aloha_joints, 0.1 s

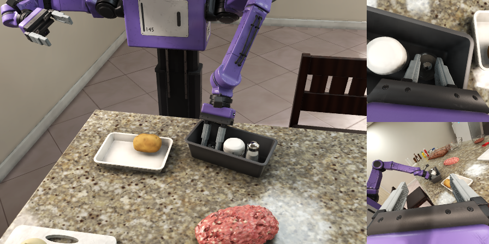R joints 152 91 37 111 5 -57 142, 492 -251 317, 36 93 -7, 85 -36 -37, 94. L joints 131 29 16 99 88 15 48, 629 260 30, 56 -12 -82, -22 -98 0, 34. Torso joints 779. Camera 1460 358 703, -80 -17 -57, -20 98 -2
[2.289, 0.499, 0.279, 1.729, 1.540, 0.260, 0.838, 0.36, 2.662, 1.584, 0.637, 1.946, 0.085, -0.997, 2.484, 1.00, 0.779]

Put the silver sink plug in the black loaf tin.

[2.325, 0.525, 0.294, 1.746, 1.591, 0.301, 0.755, 0.36, 2.662, 1.586, 0.638, 1.947, 0.082, -0.997, 2.486, 1.00, 0.779]
